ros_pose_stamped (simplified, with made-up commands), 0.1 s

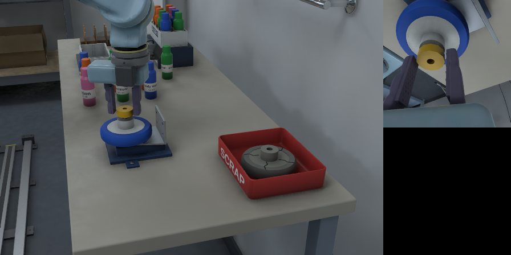R 496 -25 96, 1 0 -100, 90 -44 0, 38. Camera 387 -813 435, 24 87 -43, 96 -27 0
pose: {position: {x: 0.4962, y: -0.0250, z: 0.0962}, orientation: {x: 0.849, y: 0.528, z: 0.004, w: 0.000}}
gripper: {position: 0.0380}

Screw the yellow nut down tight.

pose: {position: {x: 0.4977, y: -0.0164, z: 0.0961}, orientation: {x: 0.706, y: 0.708, z: 0.003, w: 0.002}}
